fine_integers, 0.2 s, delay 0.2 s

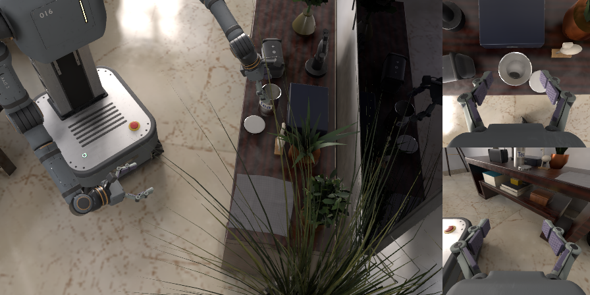R 444 -10 420, 4 96 -28, 100 -4 0, 100. L 471 510 547, 33 33 -88, 71 -70 0, 92. Camera 1077 -235 1810, -36 32 -88, 61 79 4
44384,-950,42026,-14476,-13870,-10875,10029,47078,51010,54735,-26586,-11118,-6631,9217

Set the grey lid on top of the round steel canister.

44391,-994,42017,-14468,-13880,-10894,10029,47497,43102,50000,-25690,-12464,-6077,9216
